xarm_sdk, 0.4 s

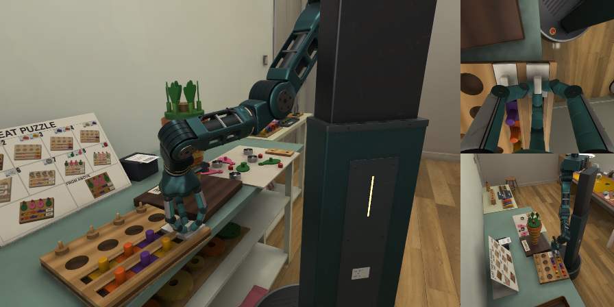R -95 422 809, -1 -8 -100, -96 -29 4, 10, tips 0 -14 152, 13 8 152, -10 6 152. Base. Camera -717 389 1185, 95 -12 -30, -14 -99 -3
arm.set_servo_cartesian([-95.1, 421.7, 809.2, 177.9, -4.1, -73.0])
arm.set_gripper_position(60)
arm.move_thumb(0.0, -13.6, 151.8)
arm.move_index(13.1, 7.5, 152.0)
arm.move_middle(-10.2, 5.9, 152.0)
base.move(0.0, 0.0, 0.0)

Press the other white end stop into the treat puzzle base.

arm.set_servo_cartesian([-95.0, 419.1, 805.0, 179.7, 0.0, -73.1])
arm.set_gripper_position(0)
arm.move_thumb(1.0, -0.1, 144.8)
arm.move_index(-2.5, -7.5, 141.0)
arm.move_middle(-1.1, 0.9, 147.0)
